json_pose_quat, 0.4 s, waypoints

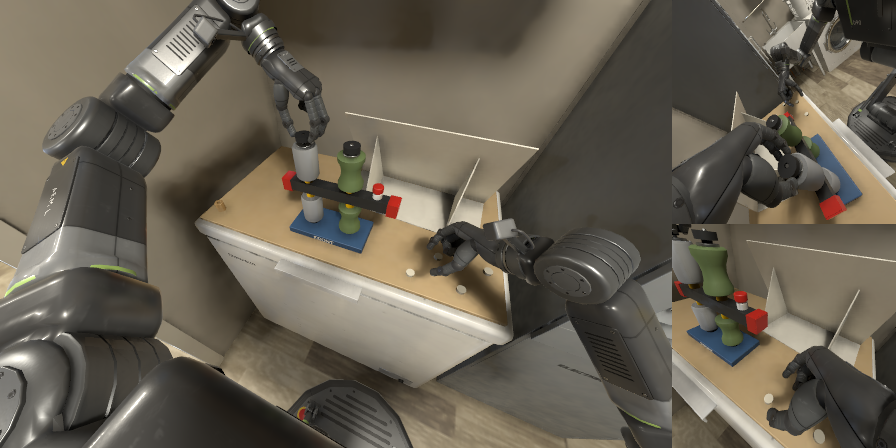R 421 -40 959, -13 49 -86, 97 26 0, 32, tips 16 15 124, 15 79 125, 6 43 74, -10 40 66, -22 39 59. L 491 286 1142, 0 1 -100, 1 100 1, 33, tips 14 -24 124, 23 -72 125, 5 -71 125, -10 -43 56, -22 -42 51. Base. Head 23 44. Camera 98 33 1357, 61 29 -74, 40 -92 -2
{"right": {"position": [0.421, -0.040, 0.959], "rotation": [0.205, -0.588, -0.766, -0.160], "gripper": 0.032, "thumb": [0.016, 0.015, 0.124], "index": [0.015, 0.079, 0.125], "middle": [0.006, 0.043, 0.074], "ring": [-0.010, 0.040, 0.066], "little": [-0.022, 0.039, 0.059]}, "left": {"position": [0.491, 0.286, 1.142], "rotation": [0.000, 0.004, 1.000, 0.005], "gripper": 0.033, "thumb": [0.014, -0.024, 0.124], "index": [0.023, -0.072, 0.125], "middle": [0.005, -0.071, 0.125], "ring": [-0.010, -0.043, 0.056], "little": [-0.022, -0.042, 0.051]}, "base": [0.000, 0.000, 0.000], "head": [0.409, 0.769]}

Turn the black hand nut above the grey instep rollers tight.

{"right": {"position": [0.420, -0.040, 0.959], "thumb": [0.016, 0.015, 0.125], "little": [-0.022, 0.039, 0.060]}, "left": {"position": [0.489, 0.286, 1.141], "rotation": [-0.002, -0.427, 0.904, 0.003], "gripper": 0.034, "thumb": [0.016, -0.023, 0.124], "index": [0.023, -0.073, 0.125], "middle": [0.006, -0.072, 0.125], "little": [-0.021, -0.041, 0.051]}}
